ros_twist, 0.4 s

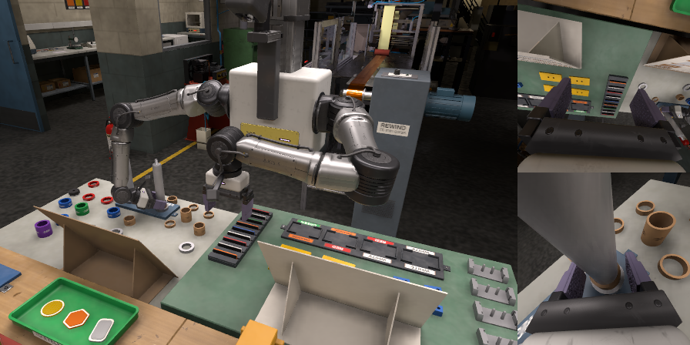R 59 -520 56, -69 57 -44, 64 77 0, 64. L 446 44 388, 0 0 -100, 0 -100 0, 94. Base. Camera 1111 425 865, -82 -37 -44, -42 91 2

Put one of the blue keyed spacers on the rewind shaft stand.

right_twist: {linear: {x: 0.108, y: -0.092, z: 0.072}, angular: {x: -0.05, y: -0.06, z: -0.04}}
right_gripper: {position: 0.064}
left_twist: {linear: {x: 0.000, y: 0.000, z: 0.000}, angular: {x: 0.00, y: 0.00, z: 0.00}}
left_gripper: {position: 0.094}
cmd_vel: {linear: {x: 0.000, y: 0.000}, angular: {z: 0.000}}
